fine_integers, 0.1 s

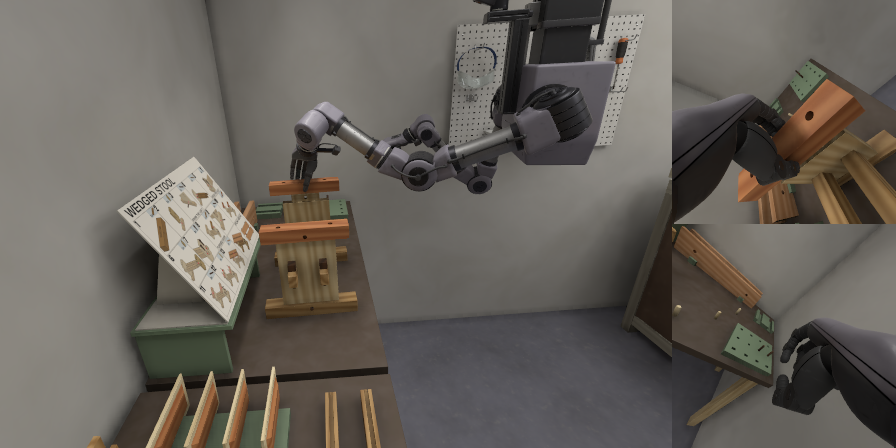R 484 -338 1031, 29 -15 -94, 96 3 29, 8, tips 15 30 108, 22 63 110, 5 43 74, -11 40 66, -27 38 59. L 703 115 1078, 25 3 -97, -25 97 -3, 38, tips 15 -20 124, 23 -73 126, 5 -73 126, -13 -73 121, -32 -67 110. Base. Camera 376 1158 1416, 20 -89 -40, -98 -20 -5
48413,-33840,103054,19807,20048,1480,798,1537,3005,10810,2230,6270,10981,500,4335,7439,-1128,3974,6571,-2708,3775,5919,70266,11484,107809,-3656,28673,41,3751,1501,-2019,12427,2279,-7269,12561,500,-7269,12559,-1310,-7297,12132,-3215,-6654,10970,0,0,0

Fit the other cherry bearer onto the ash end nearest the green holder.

48427,-33846,103049,19807,20048,1485,827,1532,2991,10810,2265,6288,10980,500,4336,7449,-1147,3971,6580,-2726,3766,5860,70301,11450,107838,-3560,28667,29,2282,1766,-5231,11421,2180,-5468,12126,500,-6117,12244,-1318,-6887,12051,-3252,-6631,10969,0,9,-2
